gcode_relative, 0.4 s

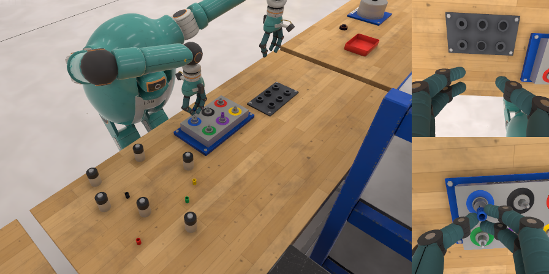R 379 -5 967, -2 2 -100, -3 100 2, 3, tips 0 -10 144, 12 13 146, -12 6 144. L 419 375 1071, -1 0 -100, 3 -100 0, 40, tips 0 29 145, 12 -28 147, -12 -27 146. Base. Camera 1052 -603 1700, -52 50 -70, 71 71 -2

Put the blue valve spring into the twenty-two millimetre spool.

T1 G91 G1 X1.2 Y-0.2 Z-11.4 A1.7 B1.7 C0.1 S0.0
T2 G91 G1 X0.0 Y0.0 Z0.0 A0.0 B0.0 C0.0 S39.9
